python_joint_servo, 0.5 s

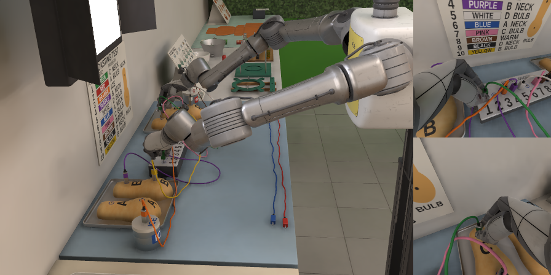R joints 58 64 -91 64 50 -10 108, 809 -515 83, 36 47 -81, 76 -64 -4, 2, tips 17 38 134, 18 64 135, 7 49 67, -11 46 60. L joints 72 29 -97 83 25 -30 125, 720 -91 82, -4 -57 -82, -100 0 5, 2, tips 16 -36 135, 18 -61 136, 7 -49 68, -12 -47 60. Torso joints 805. Base. Camera 355 1358 801, 13 -90 -41, -99 -12 -5
right.servo_j([1.013, 1.112, -1.583, 1.116, 0.874, -0.179, 1.889])
right.gripper.move(0.002)
right.move_thumb(0.017, 0.038, 0.134)
right.move_index(0.018, 0.064, 0.135)
right.move_middle(0.007, 0.049, 0.067)
right.move_ring(-0.011, 0.046, 0.060)
left.servo_j([1.259, 0.507, -1.692, 1.449, 0.442, -0.529, 2.178])
left.gripper.move(0.002)
left.move_thumb(0.016, -0.036, 0.135)
left.move_index(0.018, -0.061, 0.136)
left.move_middle(0.007, -0.049, 0.068)
left.move_ring(-0.012, -0.047, 0.060)
torso.move(0.805)
base.move(0.000, 0.000, 0.000)

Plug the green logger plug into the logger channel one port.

right.servo_j([0.996, 1.098, -1.571, 1.094, 0.865, -0.170, 1.885])
right.gripper.move(0.000)
right.move_thumb(0.017, 0.048, 0.131)
right.move_index(0.018, 0.054, 0.132)
right.move_ring(-0.011, 0.045, 0.060)
left.servo_j([1.251, 0.499, -1.691, 1.438, 0.439, -0.525, 2.175])
left.gripper.move(0.000)
left.move_thumb(0.013, -0.050, 0.130)
left.move_index(0.019, -0.049, 0.132)
